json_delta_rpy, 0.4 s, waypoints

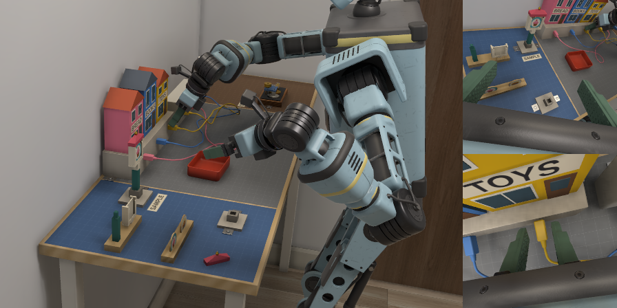R 552 -52 71, 48 0 -88, -2 -100 -1, 31. L 278 495 273, 68 -54 -50, -56 -82 12, 110. Base. Camera 64 1714 836, 15 -89 -43, -98 -20 7

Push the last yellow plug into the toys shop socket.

{"right": {"position": {"x": -50.0, "y": 1.2, "z": 65.3}, "rotation": {"roll": -0.1, "pitch": 0.1, "yaw": 0.0}}, "left": {"position": {"x": -0.2, "y": 0.0, "z": 0.0}}, "base": {"forward": 0.2, "left": 0.0, "turn_left": 0.0}}
